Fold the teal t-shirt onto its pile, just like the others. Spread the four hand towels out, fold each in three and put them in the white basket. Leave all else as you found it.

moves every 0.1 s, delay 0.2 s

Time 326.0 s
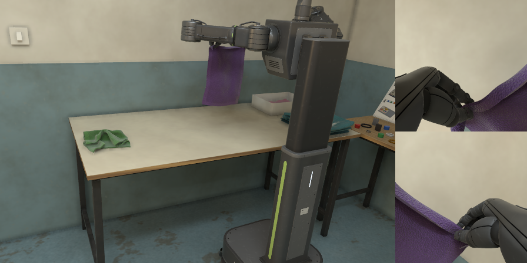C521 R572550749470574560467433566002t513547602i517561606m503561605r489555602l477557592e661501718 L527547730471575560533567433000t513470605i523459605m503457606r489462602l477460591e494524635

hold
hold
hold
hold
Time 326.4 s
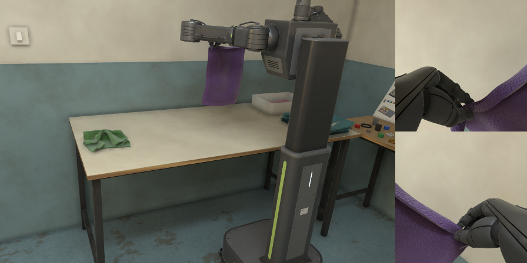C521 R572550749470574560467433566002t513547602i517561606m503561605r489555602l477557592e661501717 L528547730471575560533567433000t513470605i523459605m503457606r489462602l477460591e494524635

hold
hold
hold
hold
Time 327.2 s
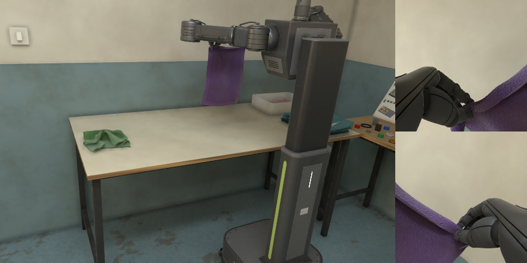C521 R572550749470574560467433566002t513547602i517561606m503561605r489555602l477557592e661501717 L528547730471575560533567433000t513470605i523459605m503457606r489462602l477460591e494524635

hold
hold
hold
hold
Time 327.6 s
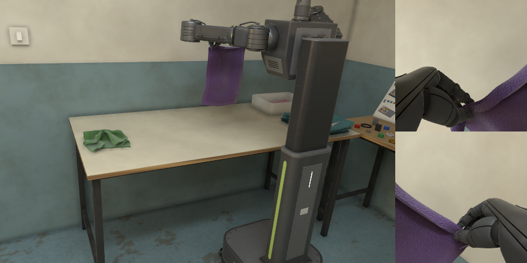C521 R572550749470574560467433566002t513547602i517561606m503561605r489555602l477557592e661501717 L528547730471575560533567433000t513470605i523459605m503457606r489462602l477460591e494524635

hold
hold
hold
hold
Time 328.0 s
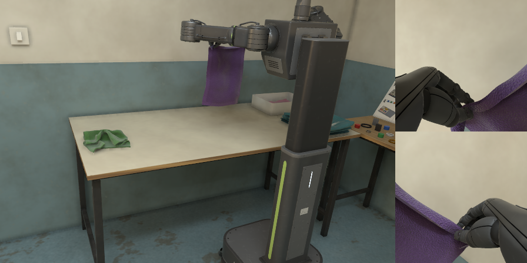C521 R572550749470574560467433566002t513547602i517561606m503561605r489555602l477557592e661501717 L528547730471575560533567433000t513470605i523459605m503457606r489462602l477460591e494524635

hold
Re505514504
R500499498e512534508
Re518554510
Re518563508
Re515567504 Le500500501
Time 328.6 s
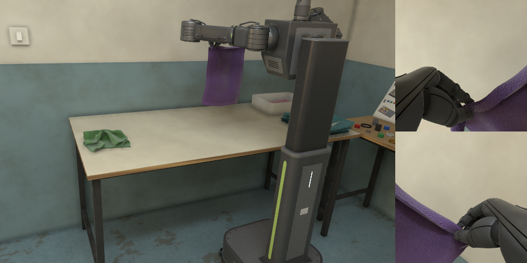C521 R571550748470575559466433567002t513547602i517561606m503561605r489555602l477557592e664509719 L527547730471575560533567433000t513470605i523459605m503457606r489462602l477460591e494524635

Re510567500
Re507567496
Re502567492
Re498567488
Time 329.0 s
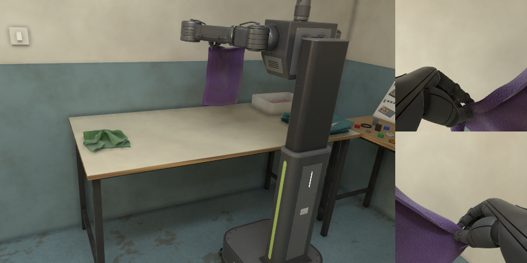C521 R572550748470575559466434567002t513547602i517561606m503561605r489556602l477557592e668530720 L528547730471575560533567433000t513470605i523459605m503457606r489462602l477460591e494524635

Re494567484
Re488567479
Re482567474
Re476567469
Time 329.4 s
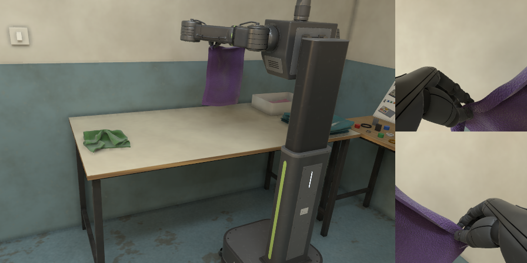C521 R572550748470575559466434567002t513547602i517561606m503561605r489556602l477557592e666551716 L528547730471575560533567433000t513470605i523459605m503457606r489462602l477460591e494524635

Re470565463
Re464561458
Re458556452
Re451550448
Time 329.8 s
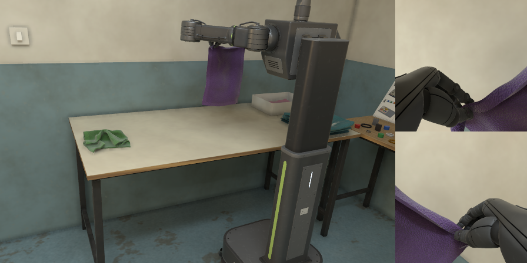C521 R572550748470575559466434567002t514547602i517561606m503561605r489556602l477557592e658572705 L528547730471575560533567433000t513470605i523459605m503457606r489462602l477460591e494524635

R502505500e461538454 L501504499
R503513500e481525468 L501512499
R503523500501502500500e499516478 L502522500
R503531500 L503531500501501500500
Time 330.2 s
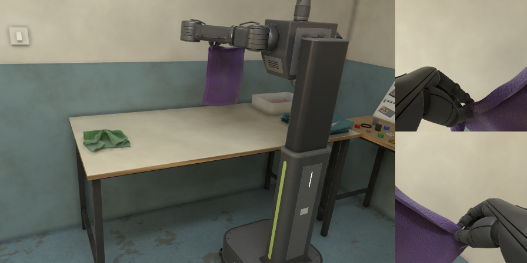C521 R572550748470575559466434567002t514547602i517561606m503561605r489556602l477557592e646585690 L527548730471575560533567433000t513470605i523459605m503457606r489462602l477460591e494524635

R503534498 L503534500
R504534496500501500500 L503534498
R505530491 L504530493500500500500
R507527486499500499500 L507527486499500500500
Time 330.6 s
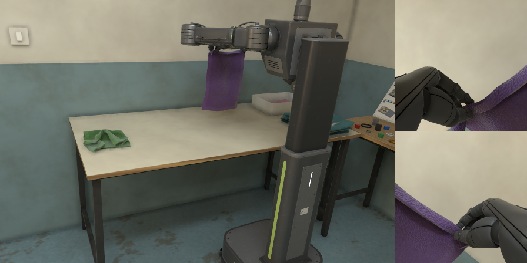C521 R573560749471574560467433567002t513547602i517561606m503561605r489556602l477557592e650590684 L528557731471574560533567433000t513470605i523459605m503457606r489462602l477460591e494530636

R509523480498500499500 L510524480498500499500e499511496
R512522475497500499500 L513523474497500499500
R513519473497500499500 L517520474496501498500e500535487
R513516474497500498500e510510477 L515517475496501498500e507568475
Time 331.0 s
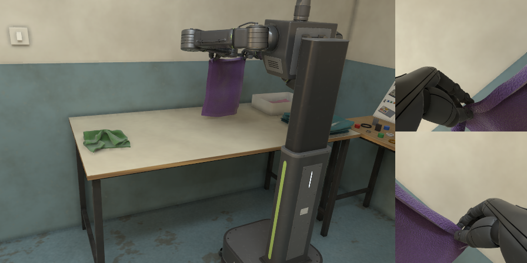C521 R575569744472575559467434568002t513547602i517561606m503561605r489556602l477557592e654594678 L530566726471575560533566432000t513470605i523459605m503457606r489462602l477460591e494535634

R512513476497500498500 L511513476497500498500e515586466
R510511477496500498500 L507512477497499499500e522585464
R512514473496500498500 L508514473497499499500e532581462
R515518468495500498500 L512519468495499498500e541579458
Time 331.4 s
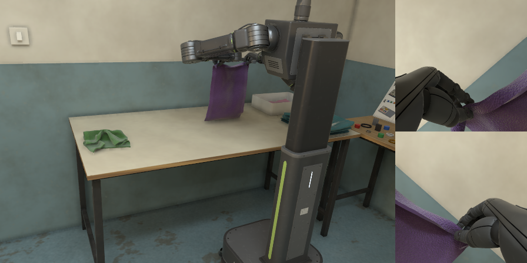C521 R579575736473578557466437570002t513547602i517561606m503561605r489556602l477557592e658597671 L535572719474578556534562429000t513470605i523459605m503457606r489462602l477460591e498557626

R518523463494500497500 L514524463494499498500e544569455
R519527461493500497500 L516529460493499497500e541555456
R519532461492501496500 L517534460493499497500e538544456
R518537461491501496500 L517538461492500497500e540538454
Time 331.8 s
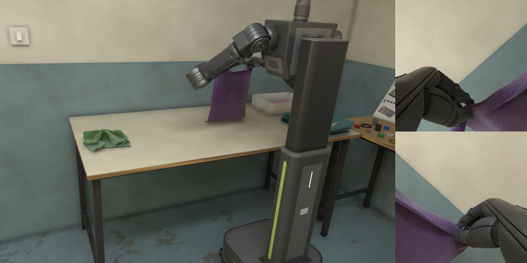C521 R583581726475582552464442573002t513546602i517561606m503561605r489556602l477557592e664599662 L539578708476582552536557426000t513470605i523459605m503457606r489462602l477460591e510580613

R518540462491500496500 L517541463492500497500e544534450
R518543462491500496500 L517544463491500496500e548529447
R518544461491500496500 L518545462491499496500e552523445
R518545461490500496500 L519546462491499496500e554517444
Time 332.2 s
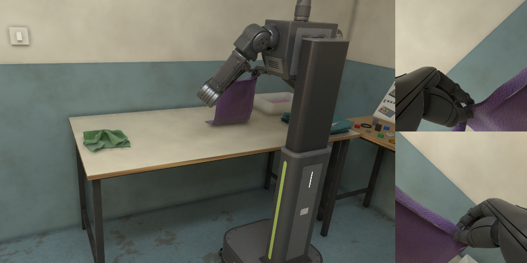C521 R589593713479587544462451578002t513546602i517560606m503561605r489556602l477557592e673599650 L545591696479587544538549421000t513470605i523459605m503457606r489462602l477460591e524592597

R518545462490500495500 L518546462491499496500e545509449
R518544463490500495500 L517546463491500496500e531502456
R517543464491500495500 L517545464490500496500e517496462
R517543464491500496500 L517545464490500496500e510493467
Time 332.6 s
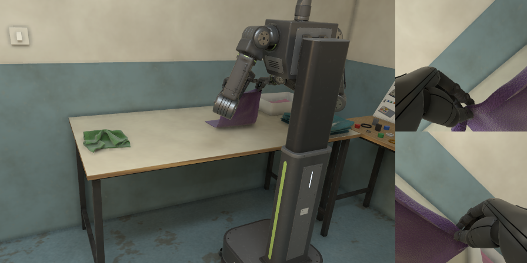C521 R596608701483592535460461583002t513546602i517560605m503561605r489556602l477557592e682597639 L551606684484592535540539417000t513470605i523459605m503457606r489462602l477460591e539596580

R516543463491500496500 L517545464490500496500
R517544463490500495500 L517545463490500496500
R517543463490500495500 L517544463490500496500
R517542465490500495500t502515493i500488497m500494499r500499500l500499500 L517544464491500495500
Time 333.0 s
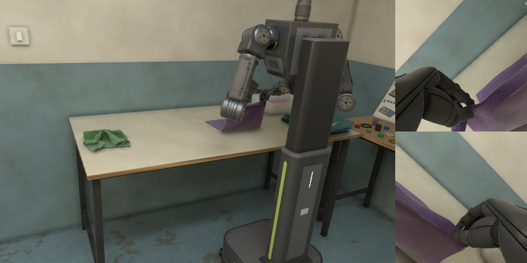C521 R601622689488596526459472586002t513546602i517560605m503561605r489556602l477557592e688593631 L556621672488596525542528414000t513470605i523459605m503457606r489462602l477460591e542593570

R516541466491500496500 L516542467491500496500
R515539469491500496500 L514541469491500496500
R513536472492500496500m501493498r500499500e507494491 L513537472492500496500
R512533475492500497500 L511534475492500496500
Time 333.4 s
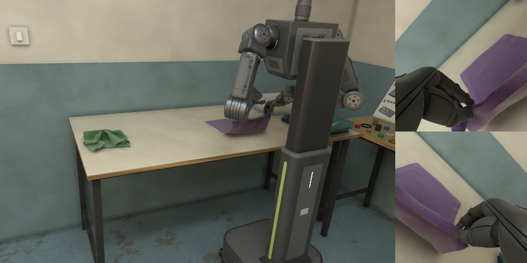C521 R607636677493599515457483589002t514546603i518560605m503561605r489555602l477556592e692589625 L562635660493599515543517411000t513470605i523459605m503457606r489462602l477460591e545591563

R511530478493500497500i500487497 L510530478493500497500e501497494
R509527480493500497500 L509528480493500497500
R508524483494500497500t501516492 L508525482494500497500
R507522484495500497500 L508523485495500497500
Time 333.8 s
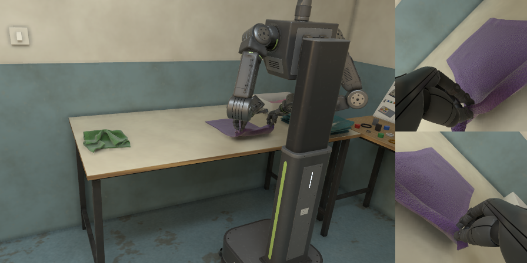C521 R611647669497600507457492590002t514546603i518560605m504560605r490554602l477556592e693588623 L566647652497600507543508410000t513470605i523459605m503457606r489462602l477460591e546589560

R506518487496500498500 L506519488496500498500
R504514491497500499500 L504514491497500499500
R502508495498500499500l500499500 L502509494
hold
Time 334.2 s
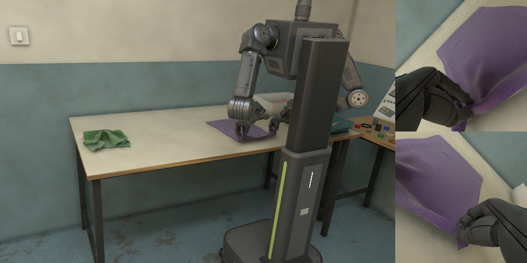C521 R614654664500600502457498590002t514546603i518559606m504560605r490554602l477556592e693587622 L569654647500600502544502410000t513470605i523459605m503457606r489462602l477460591e547589560

hold
R500500500 L500500500
hold
hold
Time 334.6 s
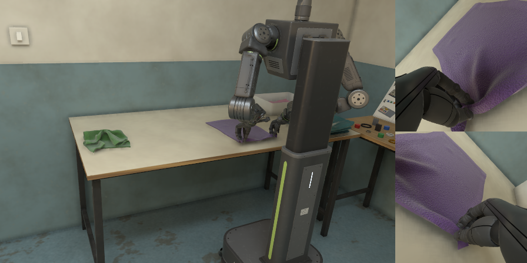C521 R614655663500600500457500590002t514546603i518559605m504560605r490554602l477555592e693588622 L569656646500600501544501410000t513470605i523459605m503457606r489462602l477460591e548589559

hold
hold
R499500501 L500500501
L499501501
hold
L499500501
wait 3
R501501497 L501501497
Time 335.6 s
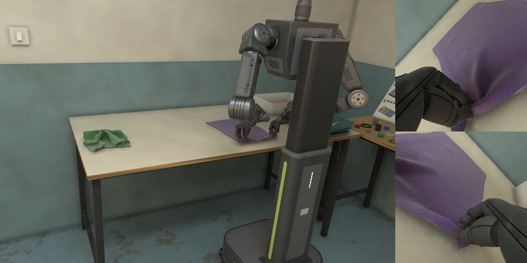C521 R614655663500600500457500590002t514546603i518559605m504560605r490554602l477555592e693588622 L569656646500600501544501410000t513470605i523459605m503457606r489462602l477460591e548589560

R503502495 L503502495
R504503493 L504503492
R504503493 L504503492
R503502494
L501501497
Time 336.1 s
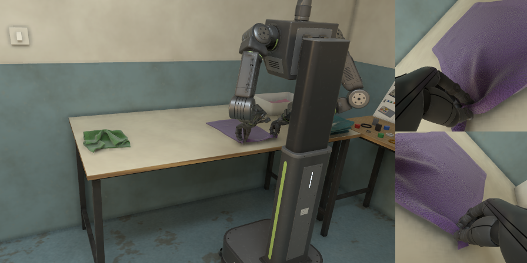C521 R615656661500600500457500590002t514546603i518559605m504560605r490554602l477555592e693587620 L570656644500600501544501410000t513470605i523459605m503457606r489462602l477460591e548589558

hold
hold
hold
Rt501512494i499489497m500494498l500501500 Lt502478491i494508496m500505497r500498501l499498501
R501500499t499496500i499495499m500498499r500504500l500505500 L501500499t500492496i495499499m500495499r500493501l497489502
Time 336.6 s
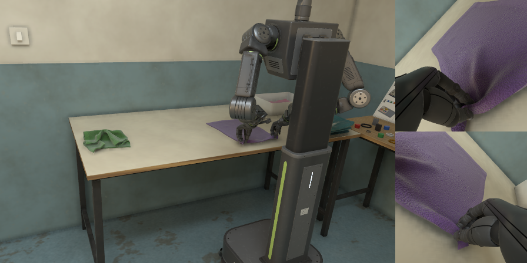C521 R615656660500600500457500590002t514546603i518559605m504560605r490554602l477555592e694587620 L570657644500600501544501410000t513470605i523459605m503457606r489462602l477460591e548588558

R501500498t499477502i500501500m500502500r500508500l500509500 L501500498t500509499i497485501m500487500r499481501l498480501
R502500497t499474501i500504500m500503500r500509500l500509500 L502500497t501516499i499483500m501484500r500480500l500480500
R501500497t500477500 L502500496t501518500i498484499m501486500l502487499
R502500496t499486500 L502500496t500510500i499489499m500490500r501492499l501493499
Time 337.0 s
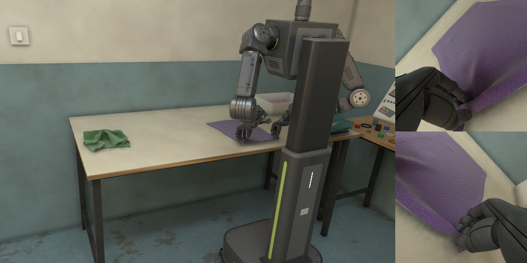C521 R616657660500600500457500590019t513529605i518560605m504561605r489561602l476563592e694586619 L570657643500600501544501410016t513476604i519447606m503446605r489446603l475442593e549588557

L502500496t500503500i500495500m500495500r500495500l501496499
R502500496t500497500 L501500497
L501500497r500498500
R501500498 Li500501500
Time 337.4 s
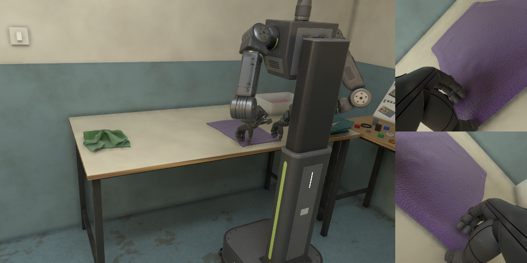C521 R616657659500600500457500590035t513515605i518563605m504563605r489564602l476565592e694586619 L571657642500600501544501410036t513485604i518436605m503437605r489437602l476435592e549588556

hold
hold
L500500500
R500500500
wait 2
R501496499 L500496499
R501491499 L500491498
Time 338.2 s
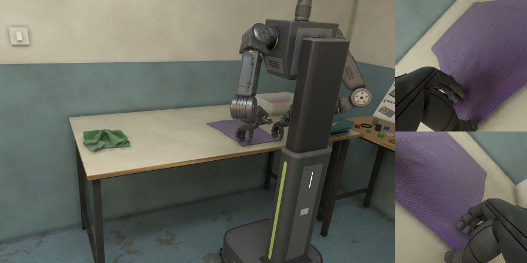C521 R616657658500600500457500590035t513515604i518563605m504563605r489564602l476565592e695585618 L571657641500600501544501410035t513485604i518437605m503437605r489436602l477435591e549587556

R501486499 L500485499
R500481501e507496502 L500481500
R499475503e507497504 L499475503
R498472505e507498504 L497472505
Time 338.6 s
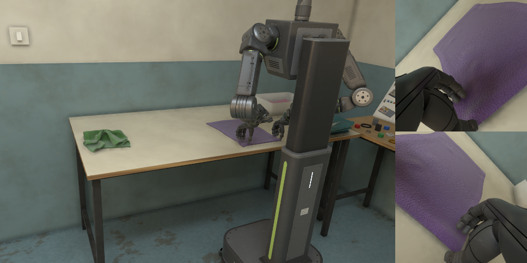C521 R617653658500600500457500590035t513515604i518563605m504563605r489564602l476565592e696584618 L571653641500600501544501410035t513485604i518437605m503437605r489436602l477435591e548586555

R498478505e504499502 L497478505
Re502499501 L498487504
hold
R500499501
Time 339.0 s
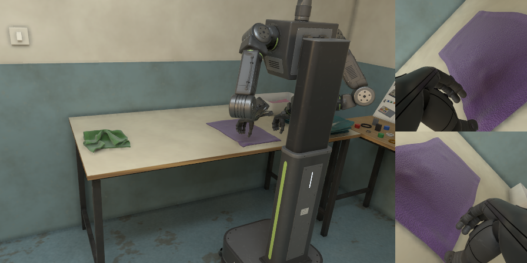C521 R616645659500600500457500590035t513515604i518563605m504563605r489564602l476565592e697584619 L570646642500600501544501410035t513485604i518437605m503437605r489436602l477435591e547586554

hold
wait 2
R494497513 L494498511e494505509
R487495527 L488495522
R478492544 L480493537
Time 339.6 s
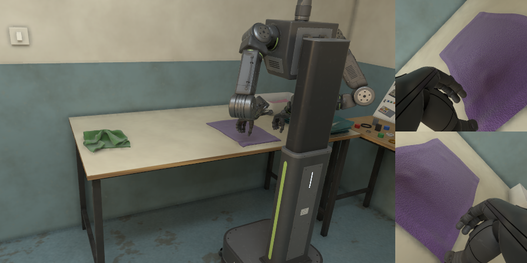C521 R616645659500600500457500590035t513515604i518563605m504563605r489564602l476565592e697584620 L570645642500600501544501410035t513485604i518437605m503437605r489436602l477435591e547586555

R473491555 L475491547
R471491560 L472491552
R470492561 L471492553e485516543
R471493560 L472493551
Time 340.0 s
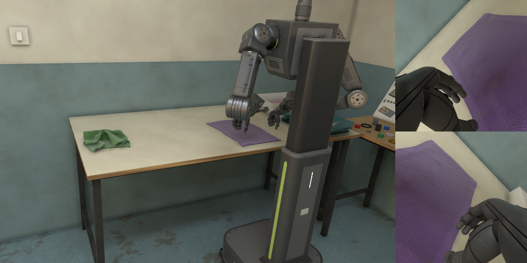C521 R609643673501600500457500590035t513515604i518563605m504563605r489564602l476565592e689592629 L564643653500600500544501410035t513485604i518437605m503437605r489436602l477435591e544591565

R472494558e467517545 L472494550
R473495556 L472495549
R474496554 L473496548500500499500
R475496552500500501500 L474497546
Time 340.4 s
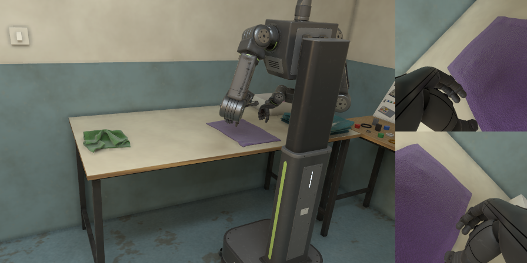C521 R599641692501600500457500590035t513515604i518563605m504563605r489564602l476565592e678598642 L554641670500600500543500410035t513485604i518437605m503437605r489436602l477435591e539595579

R476497550 L475498545
R477498548 L476498543
R477499546 L476499543
R477503546500500500500e472495540 L475503543
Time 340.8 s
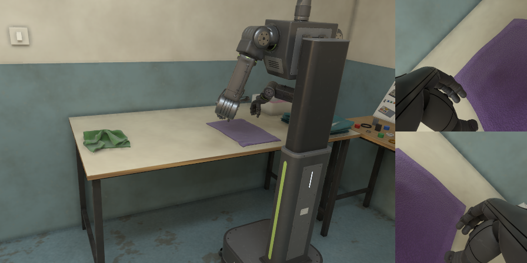C521 R591640709500600500457500590035t513515604i518563605m504563605r489564602l476565592e667600655 L546641685501600500543499410035t513485604i518437605m503437605r489436602l477435591e536597592

R477508547e475490546 L475508544500500500500
R477515547499500500500e476486551 L474515545499500500500
R478521546499500500500e474483549 L474521544498500499500
R482526540498500499500 L477526538
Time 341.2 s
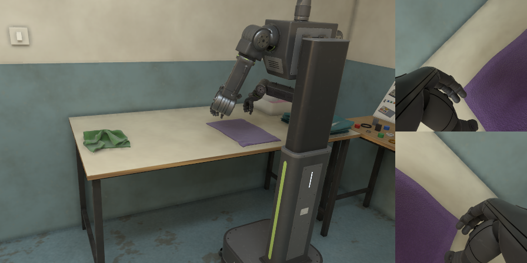C521 R583642724501600499457501590035t513515604i518563605m504563605r489564602l476565592e658597668 L537642700501600499543499410035t513485604i518437605m503437605r489436602l477435591e534596606

R486527531 L482527530
R491525519 L489526517500500500500
R496523508 L495523508
R499519502 L499519501
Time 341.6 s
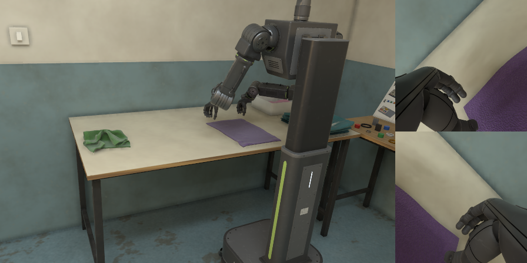C521 R577651737502600497457504590035t513515604i518563605m504563605r489564602l476565592e649593678 L530651712502600497543497410035t513485604i518437605m503437605r489436602l477435591e535594618

R501516499 L501516500
R501512499 L501512499
R501510500 L500510499
L500506499
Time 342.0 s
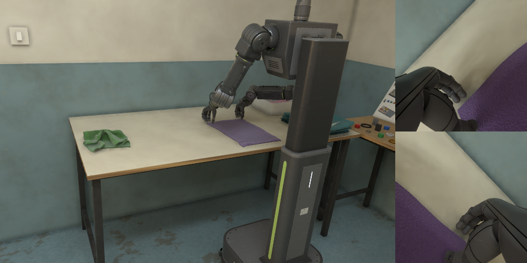C521 R576657738502600497457503590035t513515604i518563605m504563605r489564602l476565592e646593678 L529657713502600497543497410035t513485604i518437605m503437605r489436602l477435591e536594620

R500503499
Rt500501500 Lt500499501
hold
hold
